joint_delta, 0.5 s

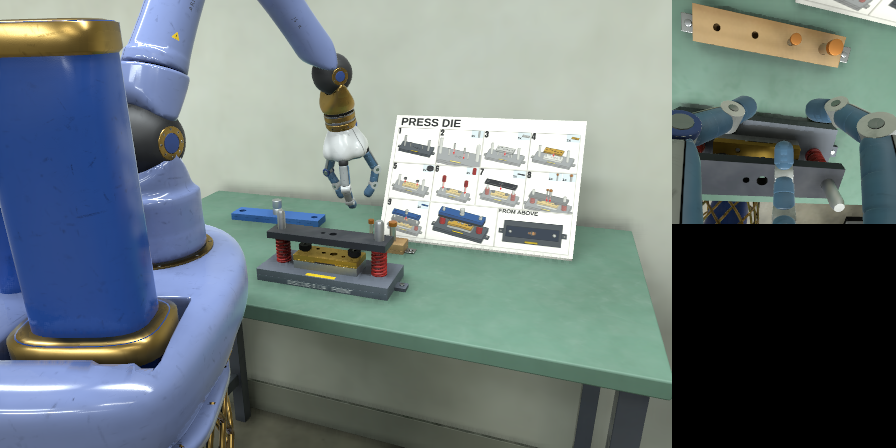R joints 27 21 -21 124 20 25 67, 361 -299 145, 17 -15 -97, -64 -77 0, 45, tips 0 -34 147, 25 15 146, -24 14 147. Torso joints 583. Base. Camera -707 -299 469, 94 3 -34, 3 -100 -3

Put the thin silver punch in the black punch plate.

R576655601231395714184488t500508500i497498501m502499500 B500500500
